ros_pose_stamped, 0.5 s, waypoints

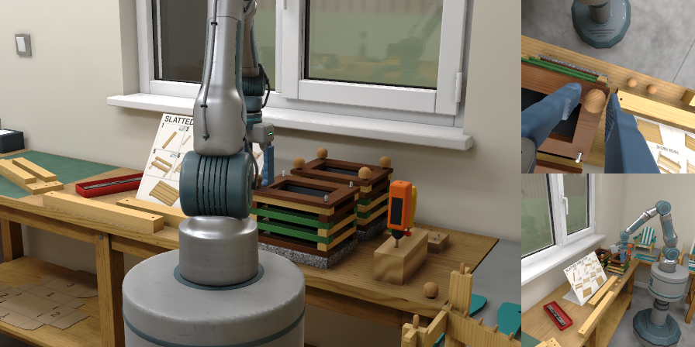R 461 49 186, -1 0 -100, 32 95 -1, 43. Base. Camera -1107 -351 647, 94 22 -27, 23 -97 0
pose: {position: {x: 0.4614, y: 0.0491, z: 0.1857}, orientation: {x: -0.163, y: -0.987, z: 0.003, w: 0.004}}
gripper: {position: 0.0434}
base: {forward: 0.0000, left: 0.0000, turn_left: 0.000}

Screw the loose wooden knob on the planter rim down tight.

pose: {position: {x: 0.4401, y: 0.0429, z: 0.1855}, orientation: {x: 0.433, y: -0.901, z: 0.002, w: 0.003}}
base: {forward: 0.0000, left: -0.0001, turn_left: 0.000}
